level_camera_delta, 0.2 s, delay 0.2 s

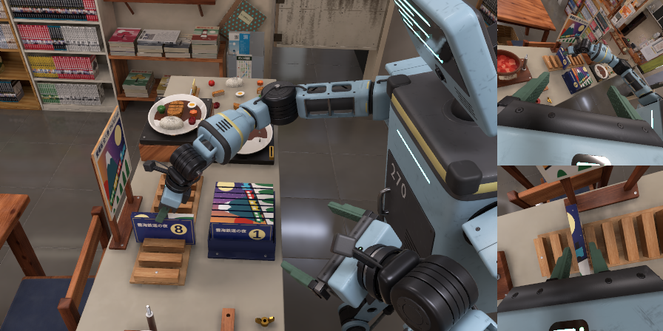R -226 854 810, -43 90 1, 4 0 100, 33. L 111 500 424, -51 42 75, 63 -41 66, 110. Base. Camera 977, 1 64 77, 100 -2 0

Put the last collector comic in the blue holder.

R500503499500500500500 L500499500500500500500
